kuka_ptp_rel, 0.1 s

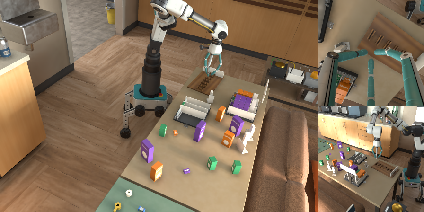R joints 31 131 -42 113 -60 67 115, 326 -520 929, -1 -2 -100, 51 86 -3, 20, tips 0 -16 199, 14 8 200, -14 8 199. Torso joints 238. Base. Camera -115 -1911 1781, 8 77 -63, 100 -4 8

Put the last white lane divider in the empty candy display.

PTP_REL {A1 -3.77, A2 -0.05, A3 4.88, A4 1.28, A5 0.41, A6 -0.78, A7 4.30}
GRIP(19.8)
